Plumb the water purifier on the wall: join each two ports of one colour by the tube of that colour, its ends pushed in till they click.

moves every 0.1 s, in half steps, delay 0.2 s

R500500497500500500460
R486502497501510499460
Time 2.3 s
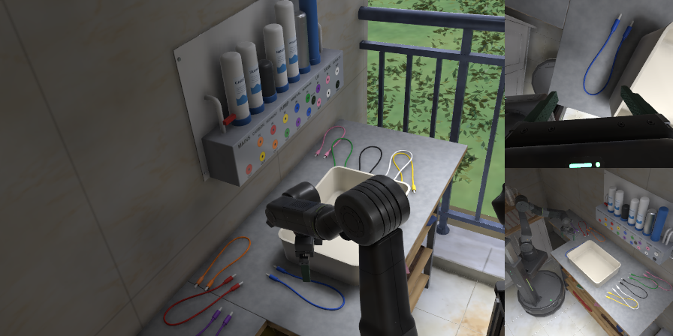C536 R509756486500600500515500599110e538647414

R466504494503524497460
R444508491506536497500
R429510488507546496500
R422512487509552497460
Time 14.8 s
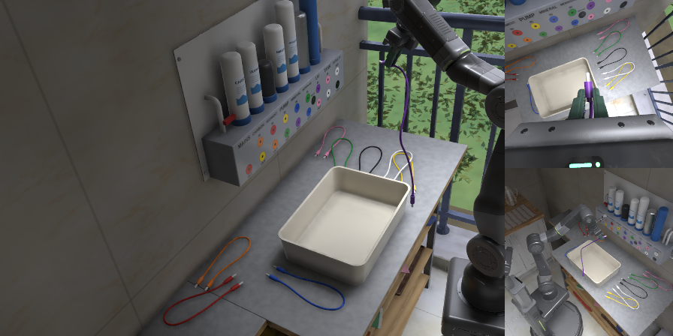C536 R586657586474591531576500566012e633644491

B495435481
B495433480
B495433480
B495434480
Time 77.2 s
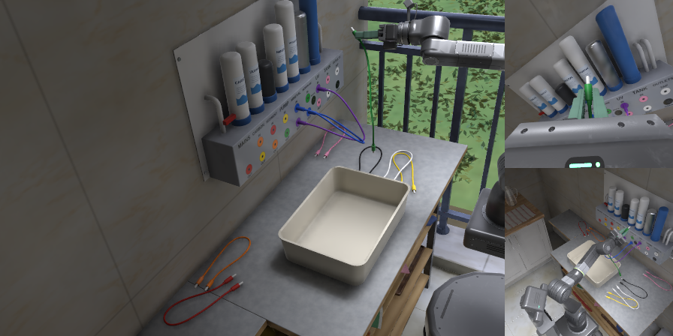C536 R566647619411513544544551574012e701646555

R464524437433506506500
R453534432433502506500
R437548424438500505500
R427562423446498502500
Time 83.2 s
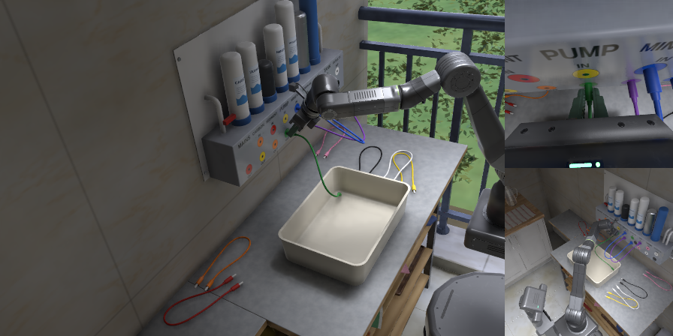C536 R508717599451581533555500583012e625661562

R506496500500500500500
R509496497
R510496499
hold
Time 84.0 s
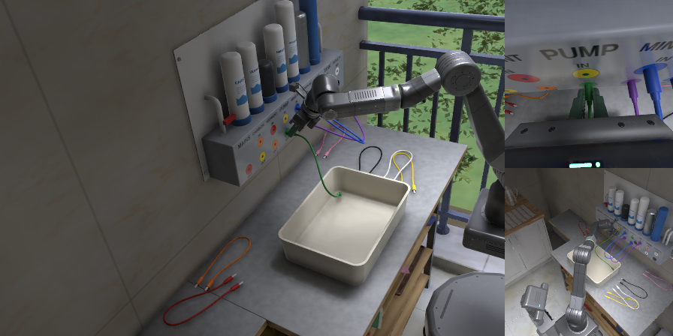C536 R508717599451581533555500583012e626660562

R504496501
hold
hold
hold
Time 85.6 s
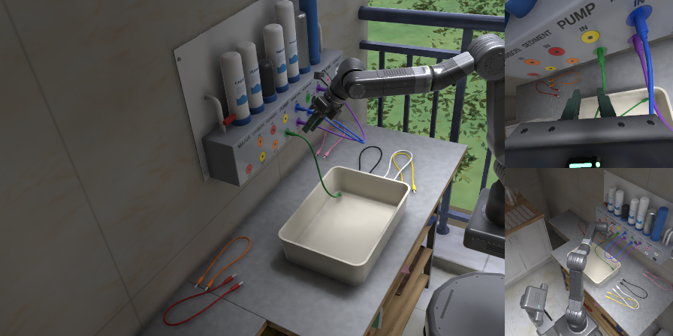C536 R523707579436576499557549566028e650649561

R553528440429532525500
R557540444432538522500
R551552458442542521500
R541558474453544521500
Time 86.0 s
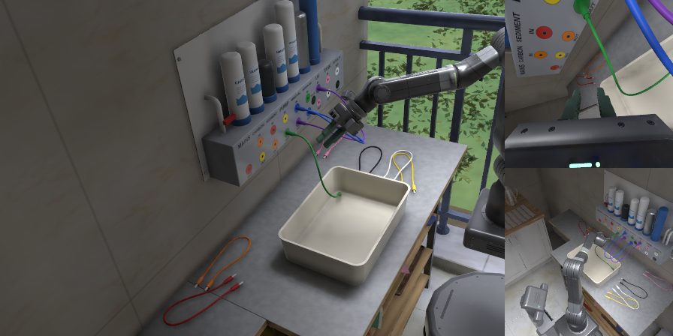C536 R533714566419556481554583515028e665645561

R530548488467536518500
R520532497480526514500
R514526500486520511500
R514528500483522511500
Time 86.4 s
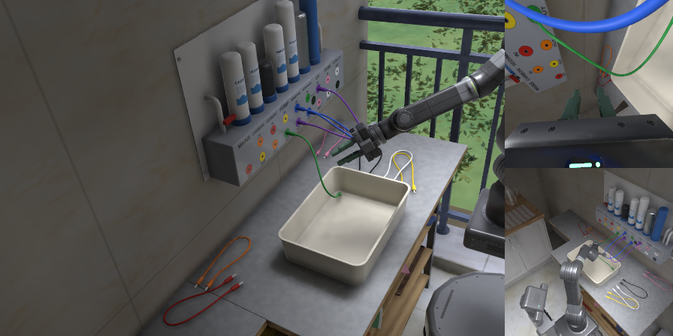C536 R540724562409540492541589478028e669645559

R520540503474530517500
R525556512469540519500
R529576527465550512500
R528592543460558502500
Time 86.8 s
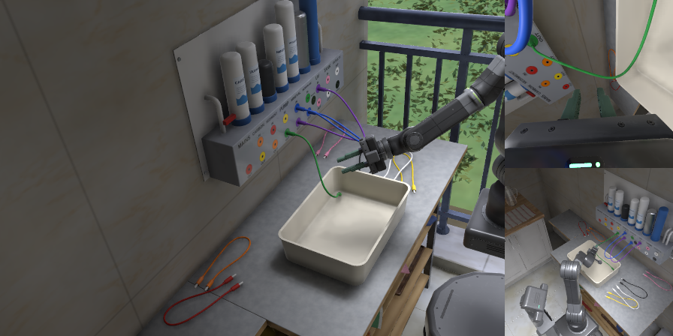C536 R544733563405529508523586454028e663646557

R524596547462562495500
R519592545465562493500
R519586545469562491500
R519582548473564493500
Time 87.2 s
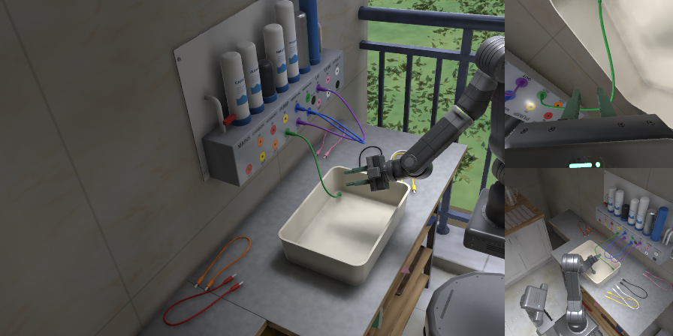C536 R550754573416537540495569427028e646651553

R521578550477564494500
R521576550482560496500
R512568547489546497500
R504556544493530499500
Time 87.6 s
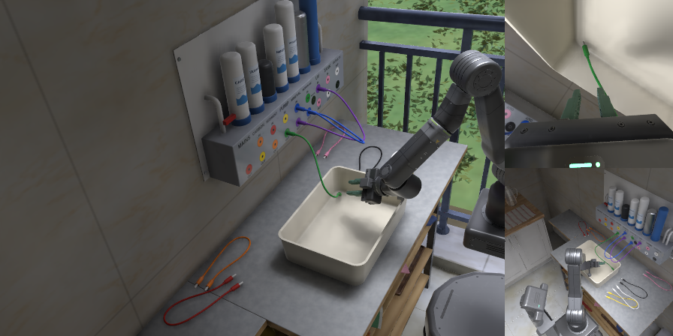C536 R554772583444549566462556426028e629658552

R497540534496516499500
R496524524
R497510511
hold
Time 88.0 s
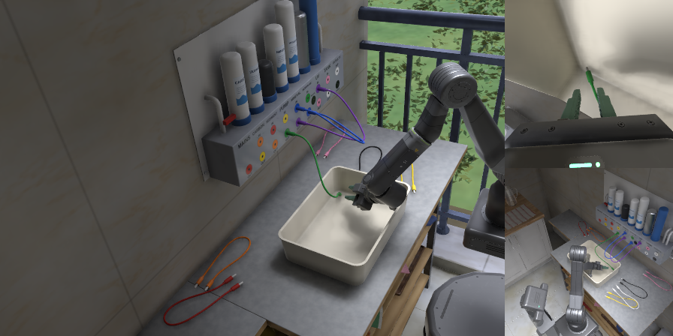C536 R553781591455552572452554431028e619665554

R503498500
hold
R501500501501502501492
R496506507507502499500
R491512511513502493500
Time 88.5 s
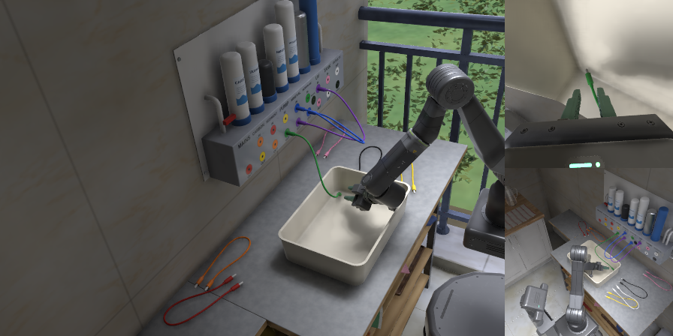C536 R553782591455552573452555431028e618666554

R491514514514504492500
R490514513516504493500
R490516513516504493500
R491514514513502493500
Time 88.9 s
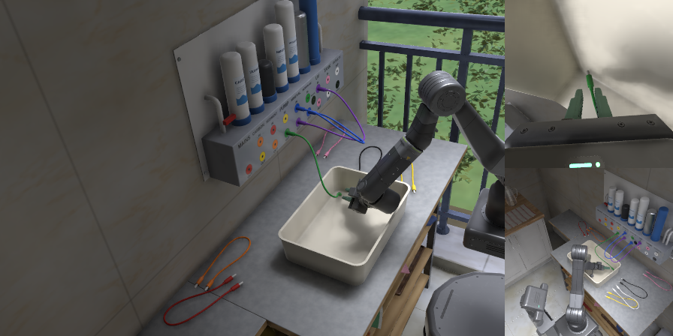C536 R551785594460546579453564439020e612671553

R493512518507502496500
R493508521
R494508520
R494506514
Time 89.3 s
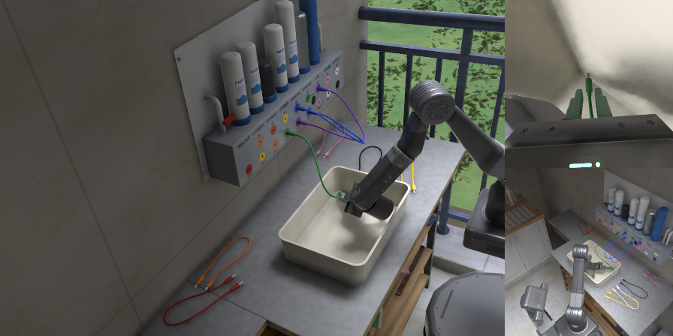C536 R548788597463543582455569444020e606676553

R494504511
R497502511
R500502508
hold
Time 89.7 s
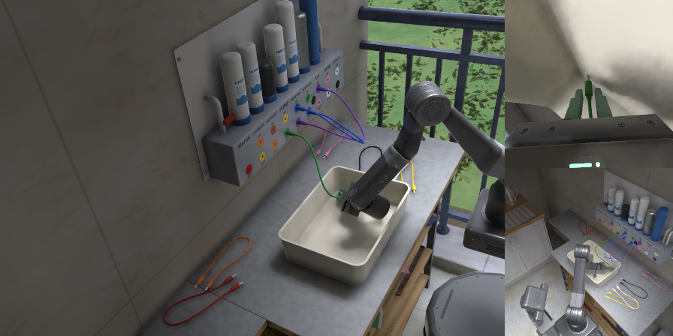C536 R547790600463543582455569444020e605677555

R501500501
hold
hold
R504498501500500500480
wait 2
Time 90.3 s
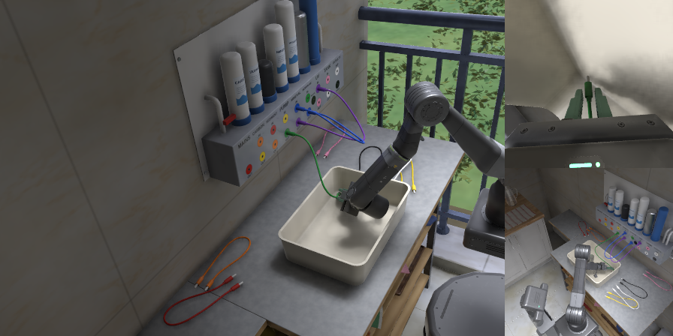C536 R547790601463543582455569444020e605678555

hold
hold
hold
hold
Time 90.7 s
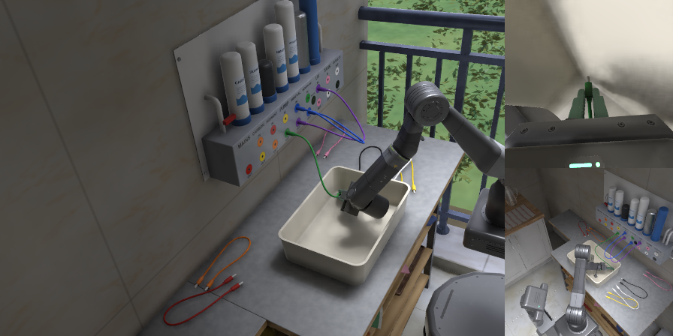C536 R547790601463543582455569444012e605678556

hold
R500470497501498501500
R499438493501494501500
R499412482507482501500
R496400467513470502500
R495408455517458503500
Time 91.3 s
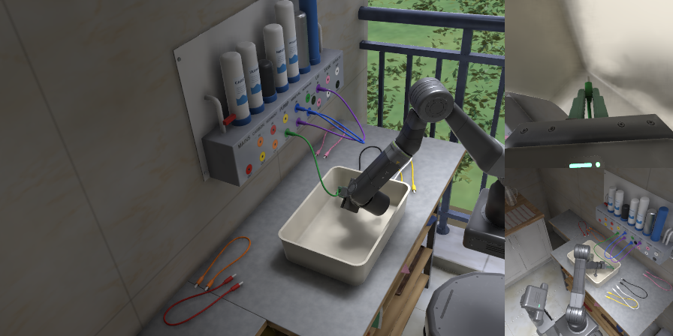C536 R546781600459542581457570443012e613670555

R496422448520452503500
R496434445524450502500
R496438445525448503500
R499438448525448503500
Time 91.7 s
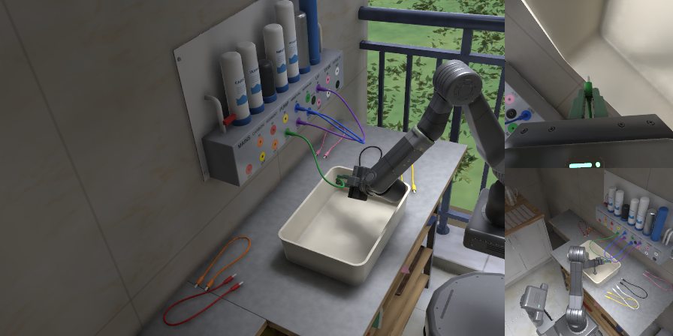C536 R545764591437532571472576441012e625661552

R500436449528450503500
R505436451530452502500
R506436452531452500500
R509434455533454499500
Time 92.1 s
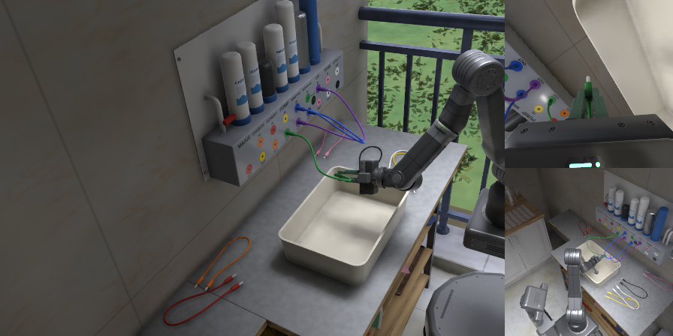C536 R544749578412518543495588454012e640653551

R512436458534456498500
R513438468535460493500
R516442479537466489500
R518444496540472483500
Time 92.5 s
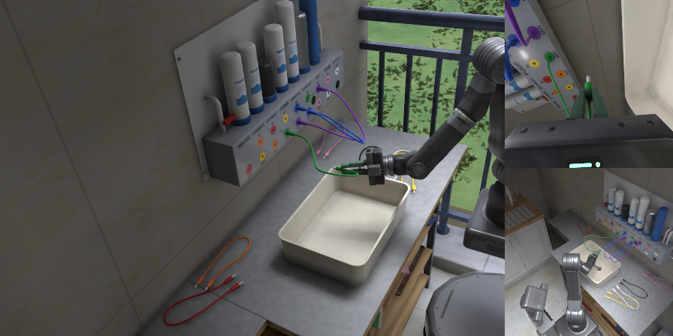C536 R546735568402513515510597478012e655648555

R520444509543476481500
R520442520544480479500
R518442530544482479500
R518440536544482479500
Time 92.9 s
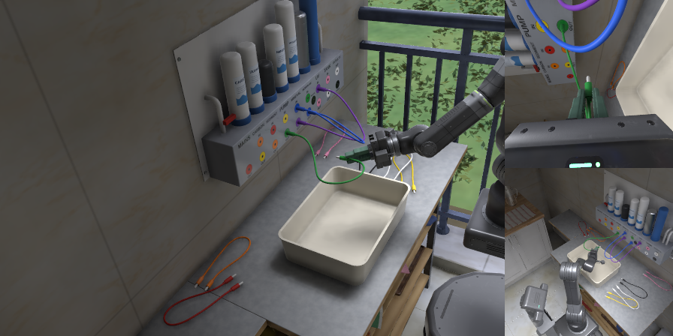C536 R550723567403524500524596513012e676644560

R515440541543484481500
R509444544544484482500
R504450550545484483500
R499460559547488482500
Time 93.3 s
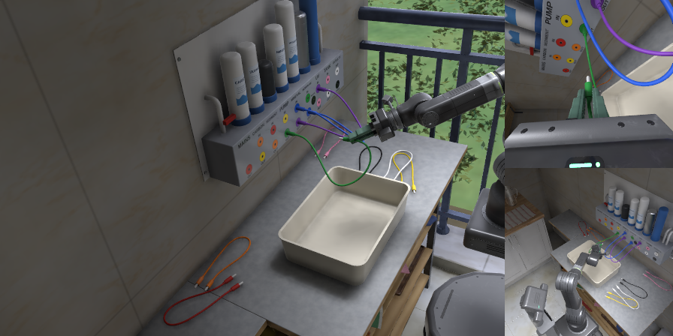C536 R553709575408539498534581547012e689644560

R497470568548492481500
R498482578547498479500
R501490586548506478500
R498494589548510478500
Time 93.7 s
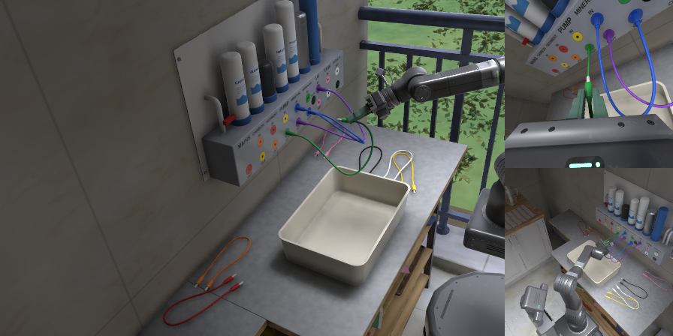C536 R553701589415551507538554575012e687644560

R491498588547514482500
R471500585543514486500
R454502579537512489500
R447508566527508493500
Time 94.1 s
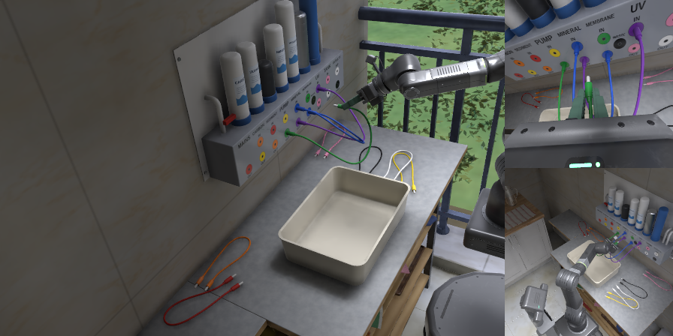C536 R552700608425558533551518584012e678644561

R449510550516504499500
R459510535
R471508522503500500500
R486504511
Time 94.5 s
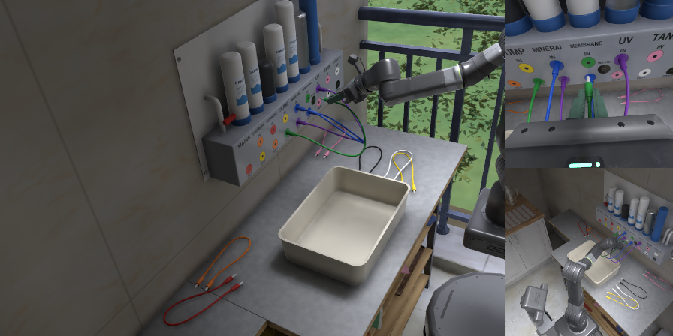C536 R541702622430554546555501583012e663646565

hold
hold
hold
hold
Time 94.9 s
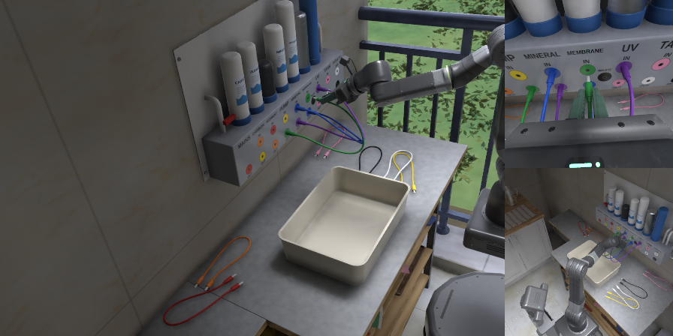C536 R538703624430554547555500583012e661646566

hold
R501500499
hold
R501500499
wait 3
R500498503499500499500
R490498510494500491500
R480498514490500484500
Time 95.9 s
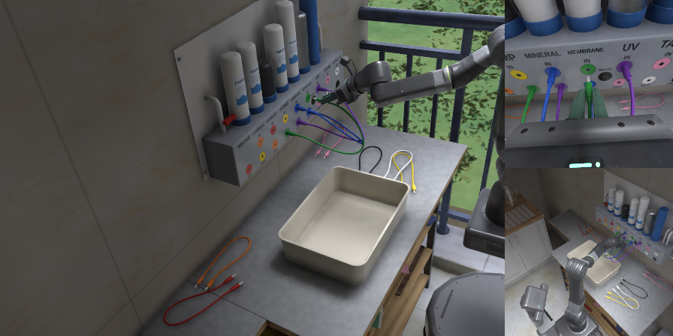C536 R538703624430554547555500583012e660647566

R479498513493500487500
R486498508
R491498508500500500500
R491498508
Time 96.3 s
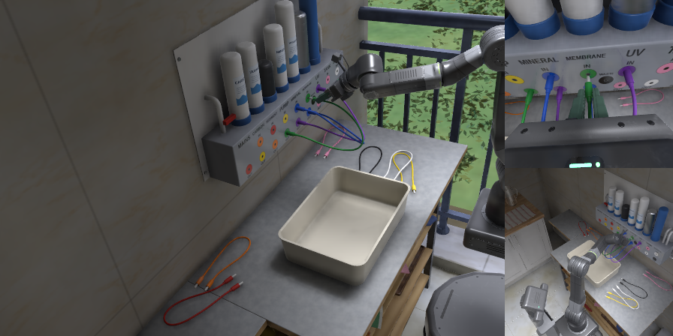C536 R534703626435562544555500583012e655648567

R491498508
R490498507
R490498507
hold
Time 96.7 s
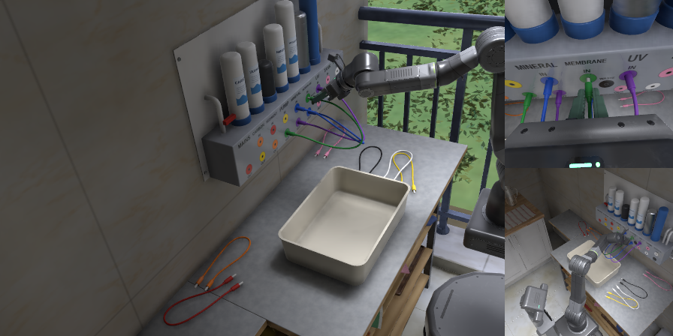C536 R532703628435563543555500583012e652649568

hold
R496498504
R494498506501500504500
R489498508
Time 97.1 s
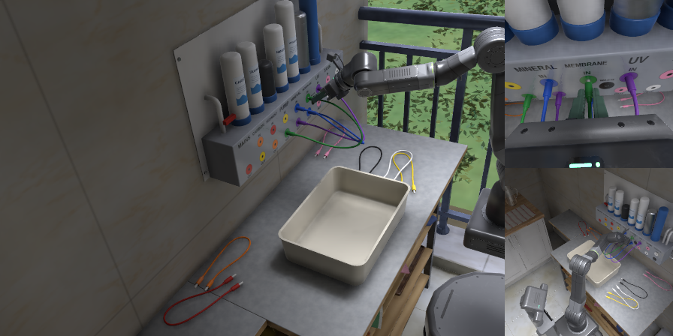C536 R531703628435563543555500583012e652649568

R481498515503498506500
R476498518504498507500
R470498521506500509500
hold
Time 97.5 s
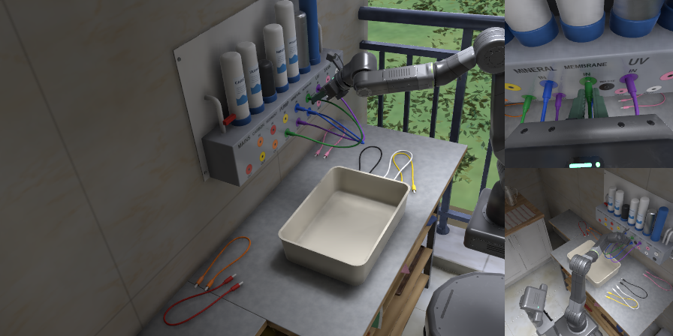C536 R531703629434562543555500584012e651649568

hold
R477498517
hold
R480498517
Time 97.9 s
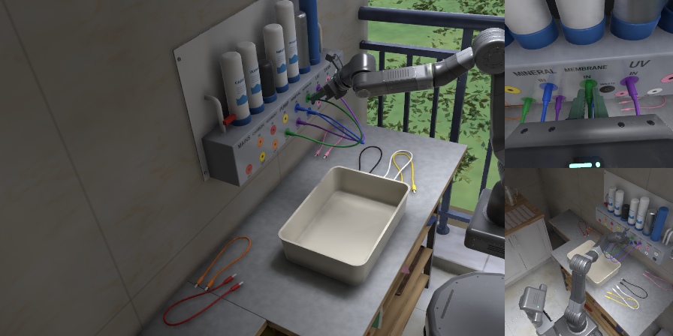C536 R530703630434561544555500583012e650650569

R479498518
R476498518
hold
R477498517504500507500
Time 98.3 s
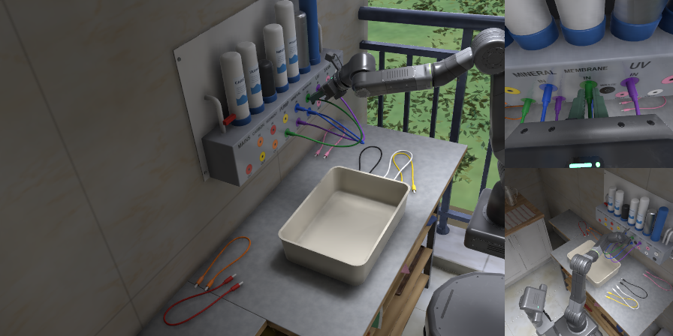C536 R529703630434561544555500583012e649650569

hold
R479498518
R480498517
R491500508501500501500
R504500499497500497500
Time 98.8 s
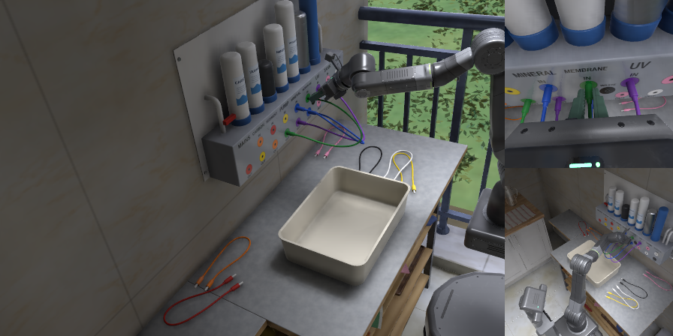C536 R529703630434561544555500583012e649650569

R507500496
R507500496
R509500497
hold
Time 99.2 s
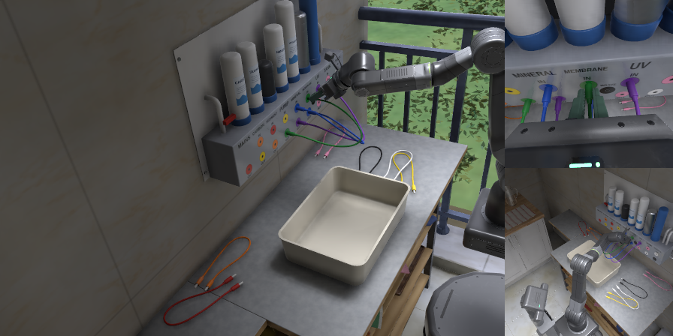C536 R529703630434561543555500583012e650649569

hold
R506500497500500497516
R504500499
R503500500
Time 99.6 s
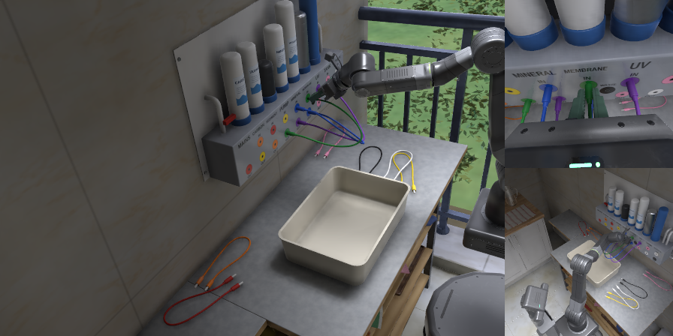C536 R529703630434561544555500583012e651649568

hold
hold
hold
hold
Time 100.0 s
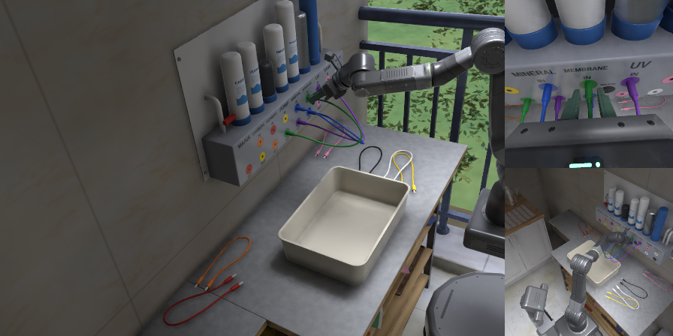C536 R529703630435562544555500583028e650649569

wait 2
R528474483
R558452471499498496500
R592452471499492484500
R610472484497486475500
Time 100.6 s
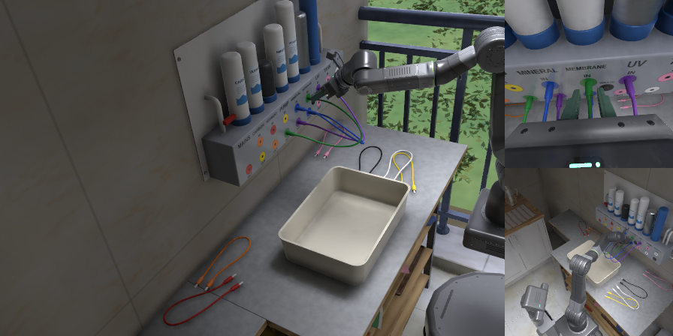C536 R535698627435563543555499584028e657647566

R607504501496478465500
R596536515495466460500
R585558523493458462500
R582570529495454466500
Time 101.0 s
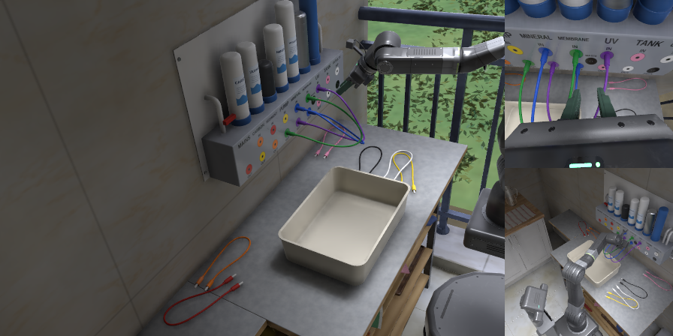C536 R558698626445578531538490592028e670645564

R573586532493452470500
R560600533492450474500
R542610532487446481500
R528614526482444490500
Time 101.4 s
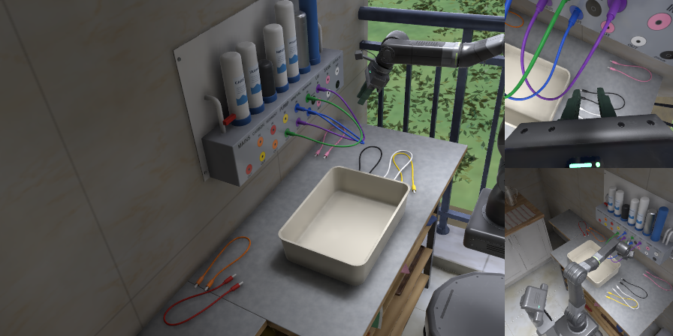C536 R573717632457590508500491600028e668645569

R515614521479444496500
R510610518480442503500
R510608516480440508500
R511602511481440513500
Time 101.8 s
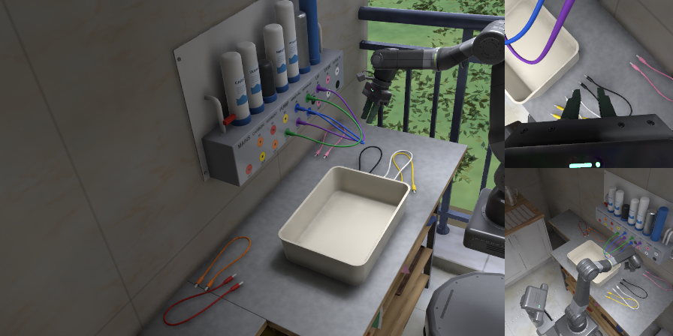C536 R577742637463590477458506590028e654651585

R513598510483442517500
R514592509481444521500
R514586506481448524500
R511582500483454525500
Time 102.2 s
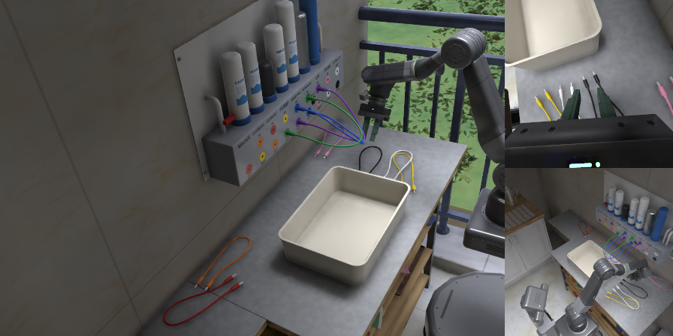C536 R580764640469580449422509562028e640664606

R504576487487464521500
R500568477490476515500
R496552473494488508500
R495536477
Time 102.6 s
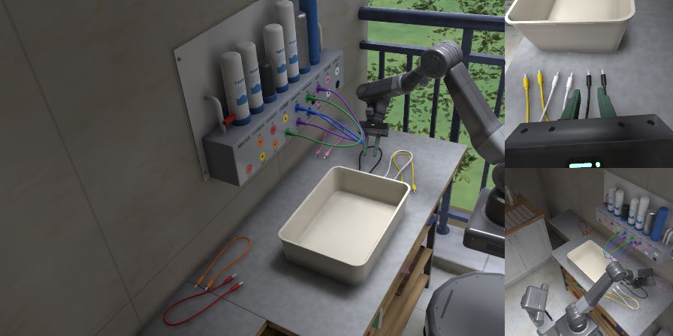C536 R581782638474569433407501537028e632677619

R497516486
R500502494500500500500
R501498499
hold
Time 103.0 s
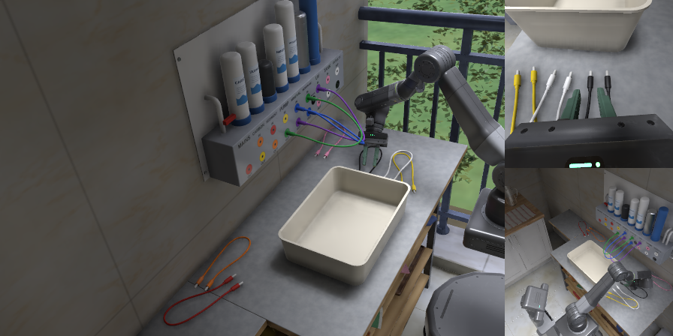C536 R580787635474568431407500536028e629679620

R500500497503500500500
R497504491514504494500
R493508484526508489500
R493510479531508486500
R493510479531508486500
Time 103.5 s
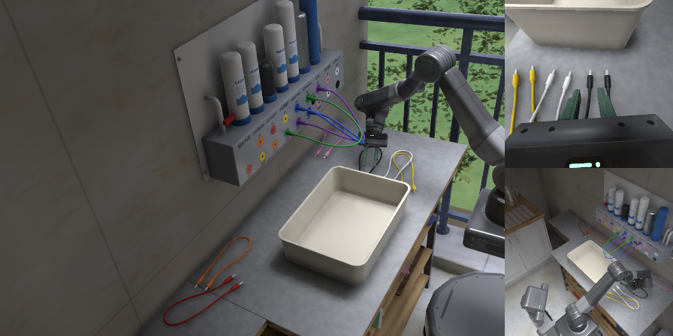C536 R580787635475573437407500538028e629676615

R493510482531510486500
R493512482530510488500
R493520482518504493500
R493528484
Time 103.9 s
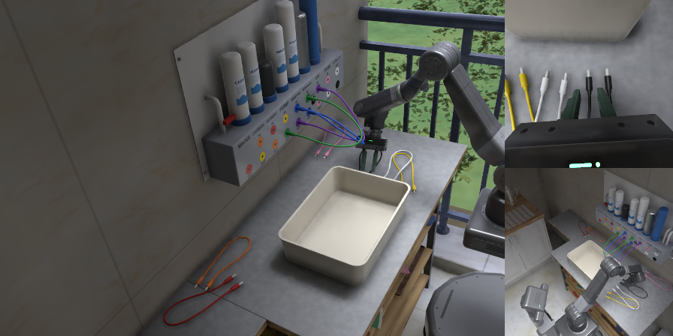C536 R578790630480588458410501544028e629669604

R496526490
R499516493
R500508494
R499504496
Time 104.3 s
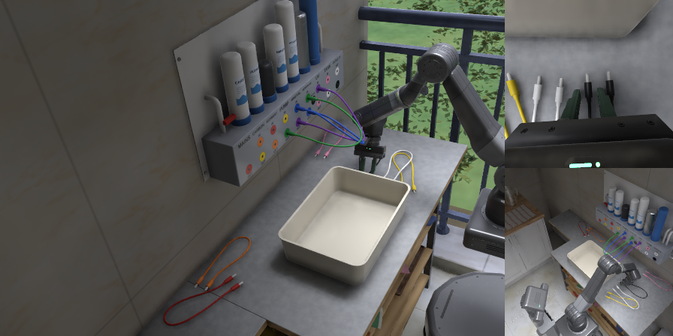C536 R576796628481591462411500545028e626671603

R500502497
hold
hold
R501498499500500500471
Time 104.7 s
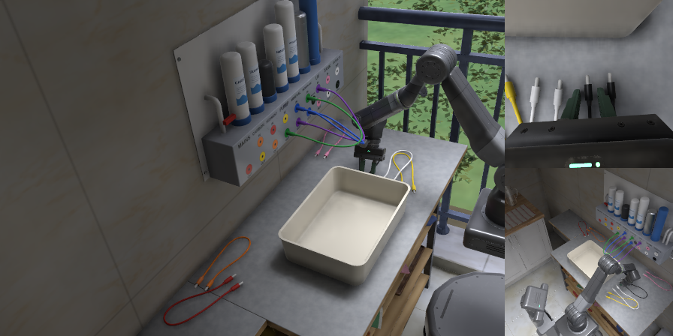C536 R576797627481591462411500545028e625671603

hold
hold
hold
hold
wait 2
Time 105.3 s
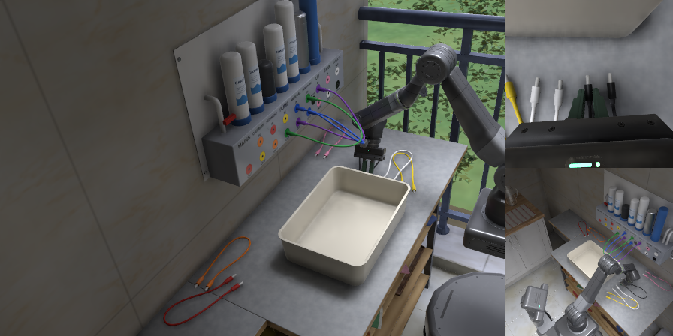C536 R576797627481591462411500545012e625671603

hold
R500468500
R500432500
R504400496497500500500
R509382492496496499500
R519374487494492497500
